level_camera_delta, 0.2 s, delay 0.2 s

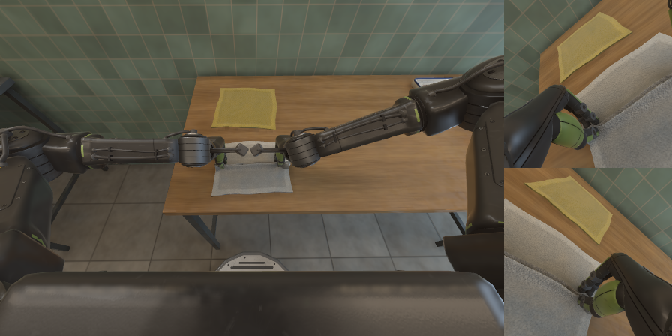R 92 514 361, -2 100 2, -1 -2 100, 1, tips 15 33 125, 24 48 125, 6 50 125, -10 43 56, -22 42 51. L -101 513 352, 5 100 0, 0 0 -100, 1, tips 16 -33 125, 25 -48 125, 6 -50 125, -10 -43 56, -22 -42 51. Base. Head 0 57. Camera 541, 0 84 54, 100 0 0

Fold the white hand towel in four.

R500488500500500500499t502523492i497490496m499492495r499500500l500500500 L500489500500500500499t501478493i497508497m499508496r500500500l501501501
